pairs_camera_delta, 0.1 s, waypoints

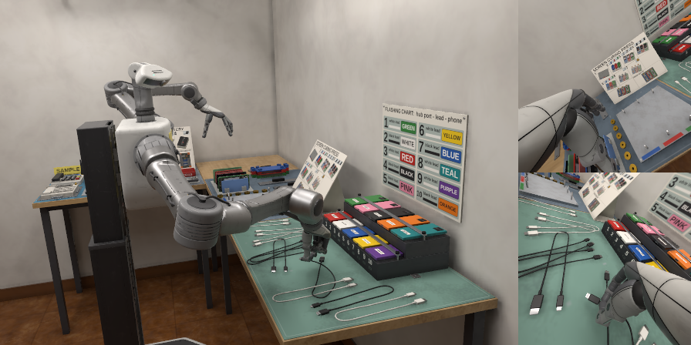R 157 271 1324, -13 97 21, 58 -10 81, 0, tips 19 46 123, 19 59 124, 7 48 68, -11 46 60. L -195 -178 2007, 5 97 24, -97 11 -22, 104, tips 9 10 133, 25 -112 135, 6 -113 135, -11 -113 131. Base. Camera 633, -5 -97 -24

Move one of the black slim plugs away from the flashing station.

R: position x=-19 y=+3 z=-14 rotation rx=-0.9 ry=-18.1 rz=-3.9 thumb thumb_x=+1 thumb_y=+8 thumb_z=-4 index index_x=+2 index_y=-9 index_z=-4 middle middle_x=+0 middle_y=+0 middle_z=+0 ring ring_x=+0 ring_y=+0 ring_z=+0 | L: position x=+0 y=+0 z=+0 | base forward=+0 left=+0 turn_left=+0.0
